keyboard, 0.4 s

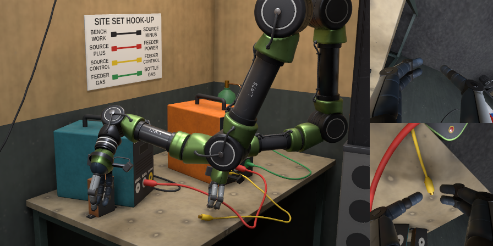R 88 659 1530, -24 96 -11, 9 -9 -99, 30, tips 0 -24 129, 12 23 130, -12 23 130. L -240 539 1276, -12 98 -13, -20 -15 -97, 35, tips 0 26 145, 12 -25 146, -12 -26 147. Base. Camera 712, 0 24 97, 100 0 0

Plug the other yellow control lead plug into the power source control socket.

R> a9 f14 s1 k2 q6 j6 x1 L> x1
